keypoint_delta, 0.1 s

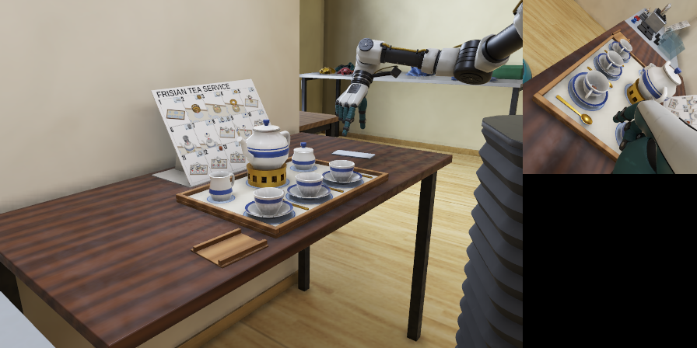R 282 270 1326, 0 100 2, -64 1 -77, 72, tips 15 -12 123, 15 106 124, 6 44 74, -10 40 66, -21 39 60. Base. Camera 396, -1 30 96, 100 2 0

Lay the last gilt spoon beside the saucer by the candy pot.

R510494530499501493505499499t500500500i500500500m500500500r500500500l501500499 B500500500
